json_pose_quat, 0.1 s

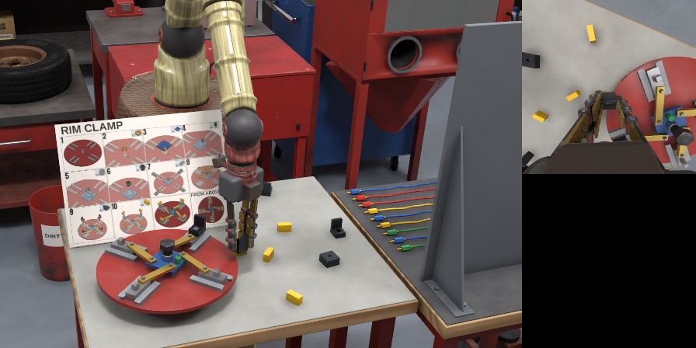R 674 -66 105, -1 1 -100, 33 -94 -1, 27. Base. Camera 2006 -618 1041, -81 36 -47, 39 92 4
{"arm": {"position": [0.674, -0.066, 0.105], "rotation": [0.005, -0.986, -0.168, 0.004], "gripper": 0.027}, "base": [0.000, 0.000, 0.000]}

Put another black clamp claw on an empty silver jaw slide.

{"arm": {"position": [0.715, -0.106, 0.120], "rotation": [0.002, -0.962, -0.272, -0.001], "gripper": 0.018}}
